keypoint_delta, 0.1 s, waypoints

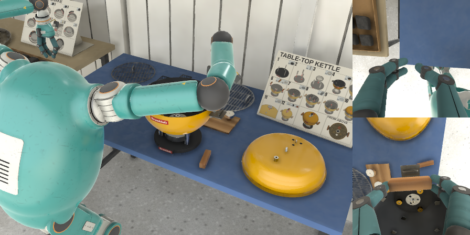R 147 753 1191, -1 100 0, -49 -1 -87, 84, tips 0 -53 145, 12 47 146, -12 48 146. L -566 736 1561, 1 100 0, 87 -1 -49, 14, tips 0 16 145, 12 -15 146, -12 -15 146. Base. Camera 987, 0 57 82, 100 1 0

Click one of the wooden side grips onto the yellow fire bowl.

R504503497495500488507500515t500532497i500474497m500475497 L500500501496500500504500496t500500500i500500500m500500500 B500500500
